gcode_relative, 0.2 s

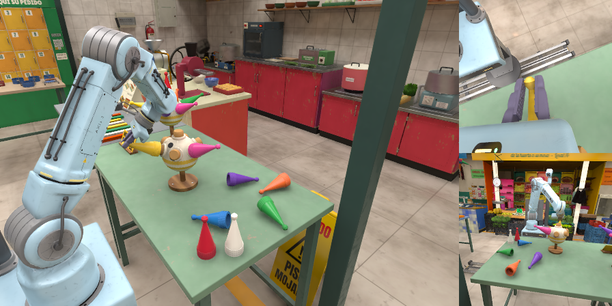R 344 317 1043, -68 26 -69, 24 96 13, 16. Camera 94 -589 1421, 55 71 -44, 79 -62 -1

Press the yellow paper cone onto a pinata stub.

G91 G1 X6.3 Y-1.5 Z-2.2 A0.0 B0.0 C0.0 S0.0
